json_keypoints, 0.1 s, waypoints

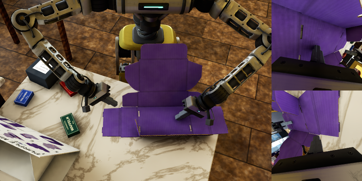R 339 -161 47, -2 69 -72, 3 -72 -69, 0. L 392 119 16, 2 -63 -78, 1 -78 63, 0. Base. Camera 984 -91 987, -61 2 -80, 1 100 2
{"right": {"points": [341.2, -244.2, 133.4, 339.1, -154.1, 53.6, 339.6, -168.6, 39.7]}, "left": {"points": [389.7, 194.5, 109.2, 391.7, 111.5, 22.0, 391.5, 127.0, 9.5]}, "base": [0.0, 0.0, 0.000]}

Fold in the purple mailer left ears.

{"right": {"points": [281.8, -237.3, 129.0, 274.0, -142.2, 55.6, 275.1, -155.6, 40.8]}, "left": {"points": [389.2, 193.7, 100.7, 391.3, 111.9, 12.3, 391.0, 128.0, -0.2]}, "base": [-0.4, 0.0, 0.000]}
